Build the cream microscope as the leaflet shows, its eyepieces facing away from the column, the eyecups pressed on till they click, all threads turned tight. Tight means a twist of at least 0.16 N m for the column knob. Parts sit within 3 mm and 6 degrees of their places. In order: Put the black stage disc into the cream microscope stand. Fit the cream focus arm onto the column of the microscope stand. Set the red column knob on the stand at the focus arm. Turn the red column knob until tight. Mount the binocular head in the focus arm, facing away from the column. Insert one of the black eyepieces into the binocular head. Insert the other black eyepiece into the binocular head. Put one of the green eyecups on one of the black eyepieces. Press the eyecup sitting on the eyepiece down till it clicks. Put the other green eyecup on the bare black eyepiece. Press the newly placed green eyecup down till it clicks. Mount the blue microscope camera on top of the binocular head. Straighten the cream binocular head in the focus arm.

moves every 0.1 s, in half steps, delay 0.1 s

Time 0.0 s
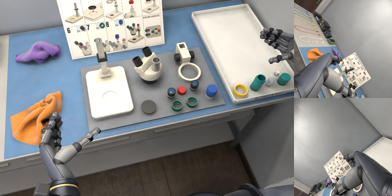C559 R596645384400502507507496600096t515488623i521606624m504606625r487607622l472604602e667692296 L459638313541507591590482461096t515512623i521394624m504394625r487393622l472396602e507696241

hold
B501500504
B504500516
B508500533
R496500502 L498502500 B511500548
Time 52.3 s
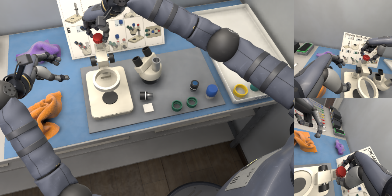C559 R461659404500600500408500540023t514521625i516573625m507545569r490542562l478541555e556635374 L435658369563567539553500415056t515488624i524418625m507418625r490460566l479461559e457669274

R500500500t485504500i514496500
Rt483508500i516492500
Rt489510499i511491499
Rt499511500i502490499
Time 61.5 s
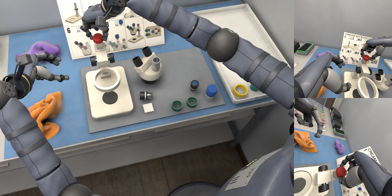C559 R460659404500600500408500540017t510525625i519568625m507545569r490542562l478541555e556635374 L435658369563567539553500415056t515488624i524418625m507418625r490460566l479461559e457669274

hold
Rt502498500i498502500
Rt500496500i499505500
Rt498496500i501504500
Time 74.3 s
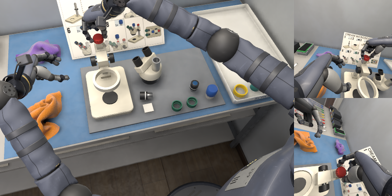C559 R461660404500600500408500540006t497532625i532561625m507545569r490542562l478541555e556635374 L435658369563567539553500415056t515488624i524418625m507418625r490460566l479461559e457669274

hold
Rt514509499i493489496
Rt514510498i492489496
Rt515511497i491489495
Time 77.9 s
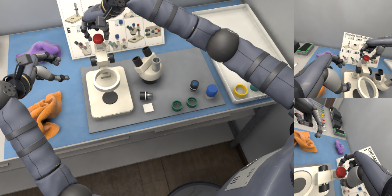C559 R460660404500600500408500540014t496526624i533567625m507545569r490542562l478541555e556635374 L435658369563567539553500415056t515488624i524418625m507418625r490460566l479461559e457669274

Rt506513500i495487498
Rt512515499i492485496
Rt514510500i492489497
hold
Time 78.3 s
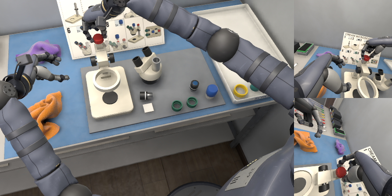C559 R461660404500600500408500540006t497532624i532561625m507545569r490542562l478541555e556635374 L435658369563567539553500415056t515488624i524418625m507418625r490460566l479461559e457669274

Rt514509499i492490496
Rt514510498i492489495
Rt515511497i492489495
Rt514513496i492488495
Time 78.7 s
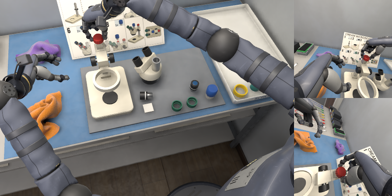C559 R460660404500600500408500540013t503527625i526565625m507545569r490542562l478541555e556635374 L435658369563567539553500415056t515488624i524418625m507418625r490460566l479461559e457669274

Rt514514495i493487495
Rt513515495i494486495
hold
Rt503500500i497501500
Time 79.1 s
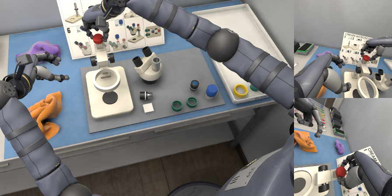C559 R460660405500600500408500540017t513524624i516568625m507545569r490542562l478541555e556636374 L435658369563567539553500415056t515488624i524418625m507418625r490460566l479461559e457669274

Rt501497500i499504500
Rt500496500i499505500
R500500498t496498500i503503500
Rt489501500i511499500
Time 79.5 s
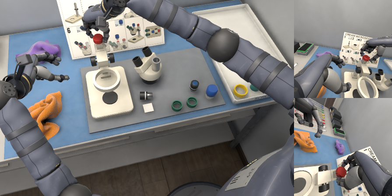C559 R460659404500600500408500540023t513520625i516573625m507545569r490542562l478541555e556636374 L435658369563567539553500415056t515488624i524418625m507418625r490460566l479461559e457669274

Rt483506500i516494500
Rt484509500i515491500
Rt492510499i507491499
Rt503513499i498489498
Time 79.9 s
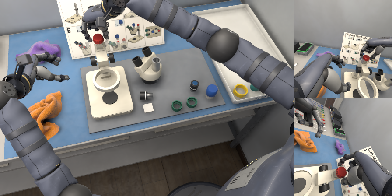C559 R460660404500600500408500540012t494528624i533565625m507545569r490542562l478541555e556636374 L435658369563567539553500415056t515488624i524418625m507418625r490460566l479461559e457669274

Rt511515499i492486496
Rt513514499i492486496
Rt514509500i493489497
Rt514509500
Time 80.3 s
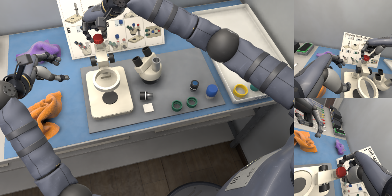C559 R461660404500600500408500540007t498532624i531562625m507545569r490542562l478541555e556636374 L435658369563567539553500415056t515488624i524418625m507418625r490460566l479461559e457669274

Rt514510499i492489496
Rt515511497i492489495
Rt515512496i491489495
Rt515513496i492488495
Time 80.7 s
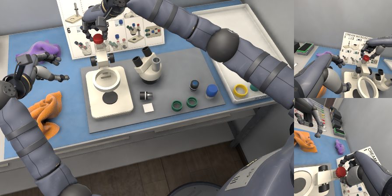C559 R460660404500600500408500540014t504527625i525566625m507545569r490542562l478541555e556636374 L435658369563567539553500415056t515488624i524418625m507418625r490460566l479461559e457669274

Rt513515496i493487496
Rt511516496i495486496
Rt510517495
Rt502498499i498502500
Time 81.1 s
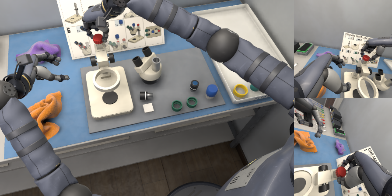C559 R460660404500600500408500540017t514524625i515569625m507545569r490542562l478541555e556636374 L435658369563567539553500415056t515488624i524418625m507418625r490460566l479461559e457669274

Rt500496499i500505500
Rt497496500i502504500
Rt491499500i508501500
Rt485504500i514496500
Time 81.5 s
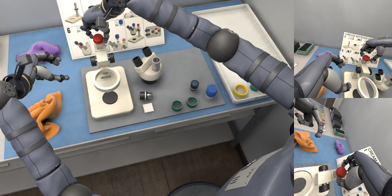C559 R460660404500600500408500540023t511520624i518573625m507545569r490542562l478541555e556636374 L435658369563567539553500415056t515488624i524418625m507418625r490460566l479461559e457669274

Rt483509500i516492500
Rt489510500i511491500
Rt499511500i502490499
Rt508514499i494487497
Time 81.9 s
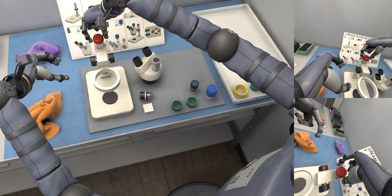C559 R460660404500600500408500540009t495530624i533563625m507545569r490542562l478541555e556636374 L435658369563567539553500415056t515488624i524418625m507418625r490460566l479461559e457669274

Rt512515499i491486496
Rt514510500i493489497
Ri493489496
Rt514510499i493489496
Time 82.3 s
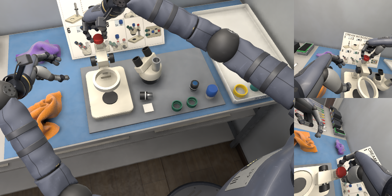C559 R461660404500600500408500540008t499530625i530562626m507545569r490542562l478541555e556636374 L435658369563567539553500415056t515488624i524418625m507418625r490460566l479461559e457669274

Rt514511497i492489495
Rt515512497i492489495
Rt514513496i492488495
Rt514515495i493487495
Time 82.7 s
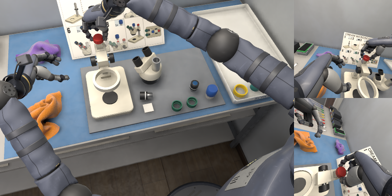C559 R460660404500600500408500540015t506526625i523567625m507545569r490542562l478541555e556636374 L435658369563567539553500415056t515488624i524418625m507418625r490460566l479461559e457669274

Rt512516495i494486495
Rt510517495
Rt503499500i497501500
Rt500496499i499504500
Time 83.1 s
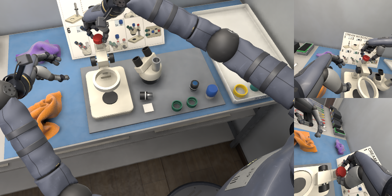C559 R460660404500600500408500540018t514524625i515569625m507545569r490542562l478541555e556636374 L435658369563567539553500415056t515488624i524418625m507418625r490460566l479461559e457669274

Ri500505500
Rt494498500i505502500
Rt487502500i512498500
Rt483507500i516493500
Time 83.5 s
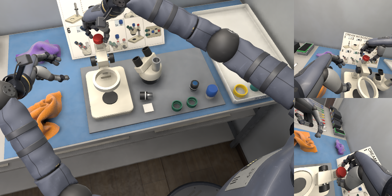C559 R460660404500600500408500540023t508521624i521572625m507545569r490542562l478541555e556636374 L435658369563567539553500415056t515488624i524418625m507418625r490460566l479461559e457669274

Rt485509500i514491500
Rt495510500i506491499
Rt505513500i497488498
Rt512515499i492486496
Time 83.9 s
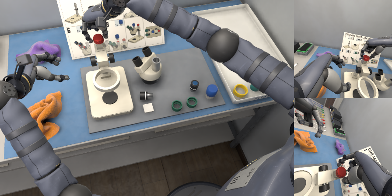C559 R460660404500600500408500540007t496531624i533561625m507545569r490542562l478541555e556636374 L435658369563567539553500415056t515488624i524418625m507418625r490460566l479461559e457669274

Rt514510500i492489497
hold
Rt514510499i493489496
Rt514511498i493489496
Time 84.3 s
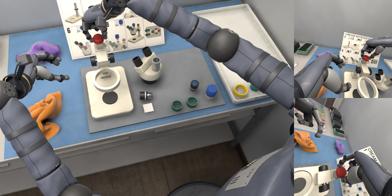C559 R460660404500600500408500540009t500529625i530563625m507545569r490542562l478541555e556636374 L435658369563567539553500415056t515488624i524418625m507418625r490460566l479461559e457669274

Rt515512497i492489495
Rt515513496i491488495
Rt514514496i492487495
Rt512515495i493486495
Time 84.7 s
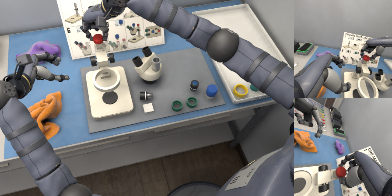C559 R460660404500600500408500540016t508525625i521567625m507545569r490542562l478541555e556636374 L435658369563567539553500415056t515488624i524418625m507418625r490460566l479461559e457669274

Rt511517495
Rt504500500i496501500
Rt501498500i498503500
Rt500496500i499505500
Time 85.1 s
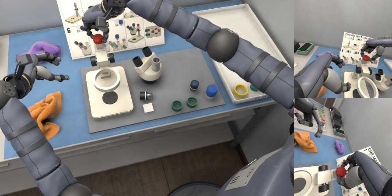C559 R460660404500600500408500540020t514523625i515570625m507545569r490542562l478541555e556636374 L435658369563567539553500415056t515488624i524418625m507418625r490460566l479461559e457669274

Rt498497500i503503500
Rt491500500i510500500
Rt484505500i515495500
Rt483509499i515491499
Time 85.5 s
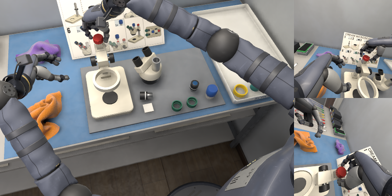C559 R460660404500600500408500540022t505522625i525572625m507545569r490542562l478541555e556636374 L435658369563567539553500415056t515488624i524418625m507418625r490460566l479461559e457669274

Rt490510499i509491499
Rt501512500i500490499
Rt510514500i494487498
Rt512515499i491486496
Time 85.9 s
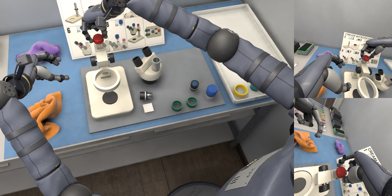C559 R460660404500600500408500540007t497532625i532562625m507545569r490542562l478541555e556636374 L435658369563567539553500415056t515488624i524418625m507418625r490460566l479461559e457669274

Rt514510500i493489497
Rt514509499i493489496
Rt515509499i493489496
Rt515511497i492489495
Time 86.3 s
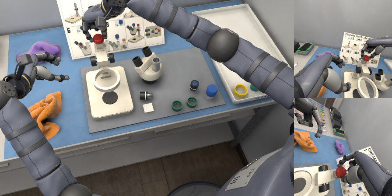C559 R460660404500600500408500540010t500529625i529563626m507545569r490542562l478541555e556636374 L435658369563567539553500415056t515488624i524418625m507418625r490460566l479461559e457669274

Rt515512497i491489495
Rt515513496i491488495
R502500500t514515496
Rt512516495i495485495
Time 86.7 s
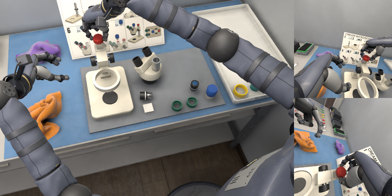C559 R460660404500600500408500540017t510525625i520568625m507545569r490542562l478541555e556636374 L435658369563567539553500415056t515488624i524418625m507418625r490460566l479461559e457669274

Rt509517495i497485496
Rt502499499i497501500
Rt500496500i500504500
Rt498496500i501504500
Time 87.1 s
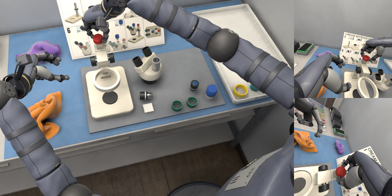C559 R461660404500600500408500540020t515522624i515571625m507545569r490542562l478541555e556636374 L435658369563567539553500415056t515488624i524418625m507418625r490460566l479461559e457669274

Rt493498500i507502500
Rt486503500i513497500
R500500500t482508500i516493500
Rt487510500i512491500
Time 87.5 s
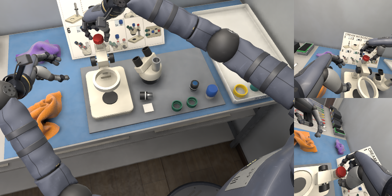C559 R461660404500600500408500540019t501523625i528570625m507545569r490542562l478541555e556636374 L435658369563567539553500415056t515488624i524418625m507418625r490460566l479461559e457669274

Rt497511499i504490499
Rt507514499i496487497
Rt512515499i492485496
Rt514509500i492488497
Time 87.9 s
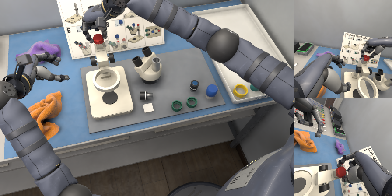C559 R461660404500600500408500540006t497532624i533561625m507545569r490542562l478541555e556636374 L435658369563567539553500415056t515488624i524418625m507418625r490460566l479461559e457669274

hold
Rt514509499i492489496
Rt514510498i491489495
Rt515511497i491489495
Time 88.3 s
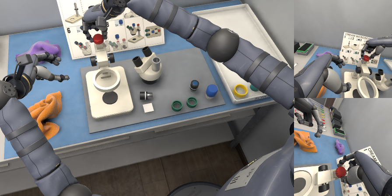C559 R460660404500600500408500540011t501529625i529564626m507545569r490542562l478541555e556636374 L435658369563567539553500415056t515488624i524418625m507418625r490460566l479461559e457669274

Rt515513496i491488495
Rt514514496i492487495
Rt513516495
Rt510517495i496485495
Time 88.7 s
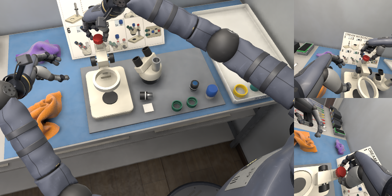C559 R460660404500600500408500540017t511524625i518569625m507545569r490542562l478541555e556636374 L435658369563567539553500415056t515488624i524418625m507418625r490460566l479461559e457669274

Rt503500500i497500500
Rt501497500i498503500
Rt500496500i500504500
Rt496498499i504502499
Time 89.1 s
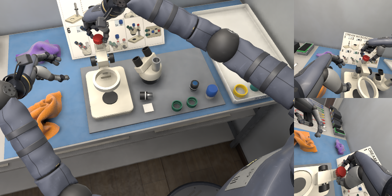C559 R461660404500600500408500540022t514522625i515572625m507545569r490542562l478541555e556636374 L435658369563567539553500415056t515488624i524418625m507418625r490460566l479461559e457669274

Rt489501500i511499500
Rt483506500i516495500
Rt484509500i515492500
Rt492510499i507491499
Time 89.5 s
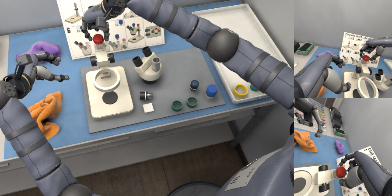C559 R461660404500600500408500540016t497525625i531568625m507545569r490542562l478541555e556636374 L435658369563567539553500415056t515488624i524418625m507418625r490460566l479461559e457669274

Rt503512500i498489499
Rt510514499i492486497
Rt512514499i492486496
Rt513509500i493489497
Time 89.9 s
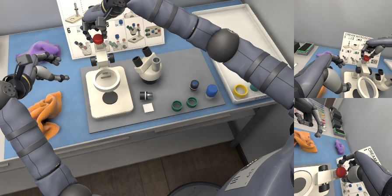C559 R461660404500600500408500540006t497532624i531562625m507545569r490542562l478541555e556636374 L435658369563567539553500415056t515488624i524418625m507418625r490460566l479461559e457669274

Rt514509499i493489496
Rt514509499i492489496
Rt515510497i492489495
Rt515512497i492488495
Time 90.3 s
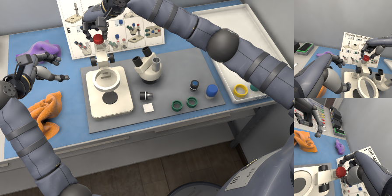C559 R460660404500600500408500540012t501528625i527565626m507545569r490542562l478541555e556636374 L435658369563567539553500415056t515488624i524418625m507418625r490460566l479461559e457669274

Rt515513496i492487495
Rt514515496i493486496
Rt513516495i495485495
hold
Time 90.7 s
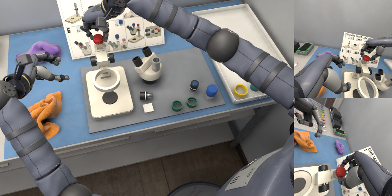C559 R461660405500600500408500540017t511524625i517569626m507545569r490542562l478541555e556636374 L435658369563567539553500415056t515488624i524418625m507418625r490460566l479461559e457669274

Rt504498499i498502499
Rt503496500i499505500
Rt500496500i501504500
Rt492499500i507501500
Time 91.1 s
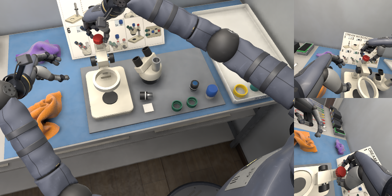C559 R461660404500600500408500540023t514521624i516573625m507545569r490542562l478541555e556636374 L435658369563567539553500415056t515488624i524418625m507418625r490460566l479461559e457669274

Rt485504500i514496500
Rt483509500i516492500
Rt489510500i511491500
Rt499511500i502490499
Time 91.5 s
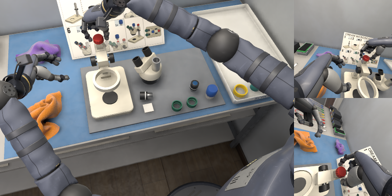C559 R461660404500600500408500540013t495527625i533566625m507545569r490542562l478541555e556636374 L435658369563567539553500415056t515488624i524418625m507418625r490460566l479461559e457669274

Rt508514499i494487497
Rt512515499i491485496
Rt514509500i493489497
Ri493489496
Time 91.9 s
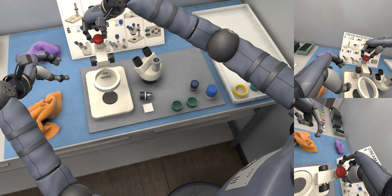C559 R461660404500600500408500540006t497532624i531561625m507545569r490542562l478541555e556636374 L435658369563567539553500415056t515488624i524418625m507418625r490460566l479461559e457669274

Rt514509499i492489496
Rt515509498i492489495
Rt516510497i491489495
Rt517511497i492489495
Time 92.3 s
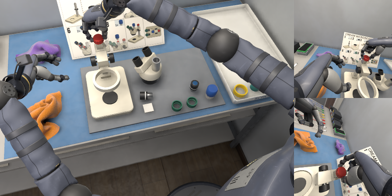C559 R460660404500600500408500539010t500529624i526564625m507545569r490542562l478541555e556636374 L435658369563567539553500415056t515488624i524418625m507418625r490460566l479461559e457669274

Rt517512497i492488496
Rt518514497i494488496
Ri495487496
Rt513513497i497489496
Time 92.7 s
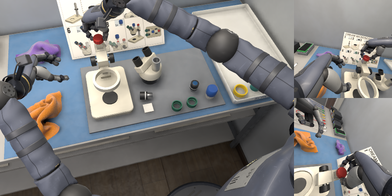C559 R460660404500600500408500539015t503526623i518567625m507545569r490542562l478541555e556636374 L435658369563567539553500415056t515488624i524418625m507418625r490460566l479461559e457669274

Rt512504500i497497499
Rt512496501i497505500
Rt510495501i498506500
hold
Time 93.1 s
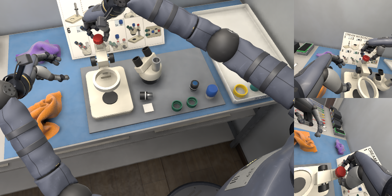C559 R461660405500600500408500540021t512522624i515572625m507545569r490542562l478541555e556636374 L436658369563567539553500415056t515488624i524418625m507418625r490460566l479461559e457669274

hold
hold
hold
Rm500500501
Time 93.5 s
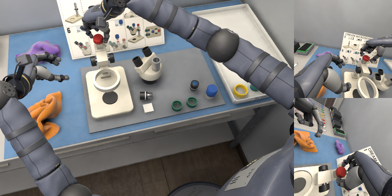C559 R461660404500600500408500540024t514520624i515574625m507545569r490542562l478541555e556636374 L435658369563567539553500415056t515488624i524418625m507418625r490460566l479461559e457669274

Rt501500500m500499504r500500502l500498503
Rm500499505l500499502
Rt501499500
Rt501495501i501504501m499501504
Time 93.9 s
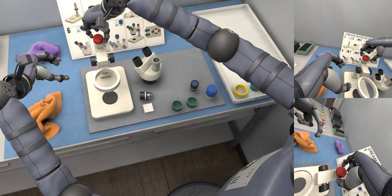C559 R461660404500600500408500540024t515520624i514574625m507544574r490542563l478540557e556636374 L435658369563567539553500415056t515488624i524418625m507418625r490460566l479461559e457669274

Rt500485502i501516502m498506525r500499501
Rt500479501i503524500m497527544l500500501
Rt501478499i506522499m497550545
Rt501482497i506513498m498550525r500499501l501499502
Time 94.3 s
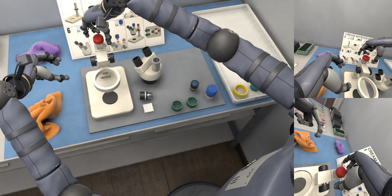C559 R460659404500600501408499540066t515499626i518598626m503562614r490541564l478540558e556635374 L435658369563567539553500415056t515488624i524418625m507418625r490460566l479461559e457669274

Rt500489497i506507498m501538512
Ri503504499m503521500r500499501
Rm503510499
Rt500508501i501499499m502497499
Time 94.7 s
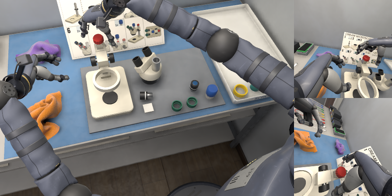C559 R460660404500600500408500540096t515488623i523604625m505605626r490540566l479539560e556636374 L435659369563567539553500415056t515488624i524418625m507418625r490460566l479461559e457669274

Rt500517502i501488501m501489500
Rt500516501i500489500m500488500
Rt500513500i500493499m500488500
Rt500511500i500493499m500488500
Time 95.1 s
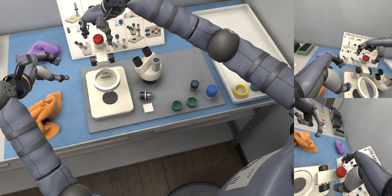C559 R460660404500600500408500540070t515506624i524592626m506591625r490540566l479539560e556636374 L435658369563567539553500415056t515488624i524418625m507418625r490460566l479461559e457669274

Rt500513500i500489500m500488500
Rt500513500i500489500m500488500
Rt500510500i500489500m500488500
Rt500509500i500488500m500488500
